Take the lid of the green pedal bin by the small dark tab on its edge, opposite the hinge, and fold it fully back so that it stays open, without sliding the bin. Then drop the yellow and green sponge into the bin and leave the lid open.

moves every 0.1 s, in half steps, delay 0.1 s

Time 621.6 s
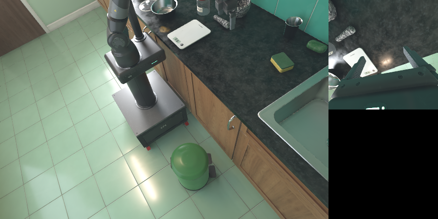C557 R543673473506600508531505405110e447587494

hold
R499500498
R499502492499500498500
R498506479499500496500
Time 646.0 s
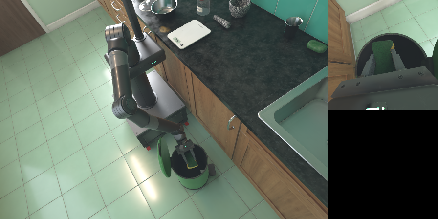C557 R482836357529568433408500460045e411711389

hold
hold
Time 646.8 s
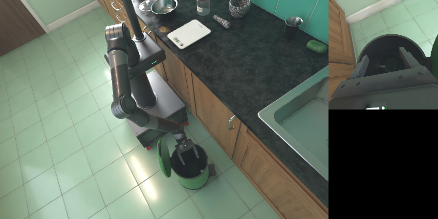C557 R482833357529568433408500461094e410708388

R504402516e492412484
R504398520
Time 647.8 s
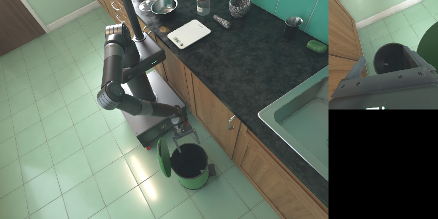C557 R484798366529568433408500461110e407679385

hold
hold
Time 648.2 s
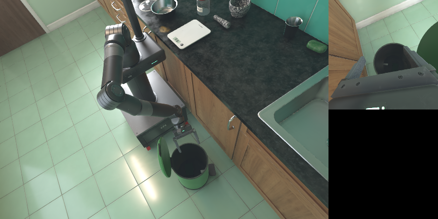C557 R484798366529568433408500461110e407680385

hold
hold
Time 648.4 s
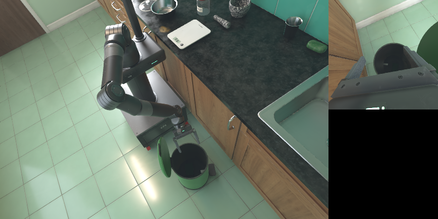C557 R484798366529568433408500461110e407680385

done
